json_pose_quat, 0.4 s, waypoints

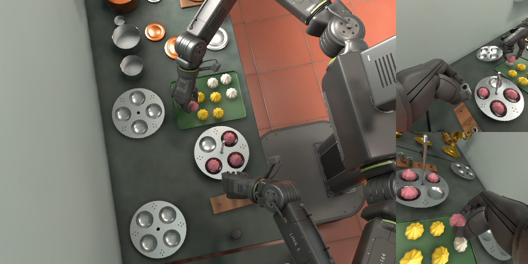R 480 -185 90, -19 16 -97, 65 76 0, 15, tips 13 19 104, 13 58 105, 6 36 58, -8 35 51, -18 34 46. L 419 68 206, -7 -40 -91, -98 18 0, 6, tips 13 -25 105, 13 -51 105, 5 -37 58, -8 -35 52, -17 -33 47. Base. Camera 553 270 1402, -5 -27 -96, -98 20 0
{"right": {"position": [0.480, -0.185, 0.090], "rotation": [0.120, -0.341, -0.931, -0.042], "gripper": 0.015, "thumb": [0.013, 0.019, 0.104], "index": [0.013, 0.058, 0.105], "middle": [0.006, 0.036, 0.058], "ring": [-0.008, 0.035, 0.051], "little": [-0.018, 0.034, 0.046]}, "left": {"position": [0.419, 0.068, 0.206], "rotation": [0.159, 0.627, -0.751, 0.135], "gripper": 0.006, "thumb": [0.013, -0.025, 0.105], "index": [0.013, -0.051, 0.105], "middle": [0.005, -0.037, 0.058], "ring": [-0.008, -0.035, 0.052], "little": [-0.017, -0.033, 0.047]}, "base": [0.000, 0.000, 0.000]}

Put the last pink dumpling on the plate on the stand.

{"right": {"position": [0.459, -0.080, 0.086], "rotation": [0.122, -0.340, -0.931, -0.044], "gripper": 0.000, "thumb": [0.013, 0.024, 0.104], "index": [0.014, 0.053, 0.105], "middle": [0.006, 0.036, 0.059]}, "left": {"position": [0.419, 0.068, 0.207], "rotation": [0.160, 0.626, -0.751, 0.135], "gripper": 0.000, "thumb": [0.014, -0.030, 0.103], "index": [0.014, -0.047, 0.104], "ring": [-0.008, -0.035, 0.051], "little": [-0.017, -0.034, 0.046]}}
